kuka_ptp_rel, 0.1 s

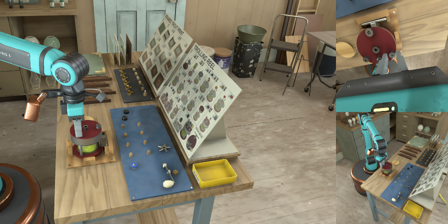R joints 53 -5 103 0 82 148, 393 -437 120, 0 0 -100, -36 -93 0, 24. Camera 113 -1252 742, 53 65 -54, 80 -60 6

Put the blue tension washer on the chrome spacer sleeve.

PTP_REL {A1 -0.08, A2 0.77, A3 -1.15, A4 -0.02, A5 0.38, A6 -3.44}
GRIP(23.5)
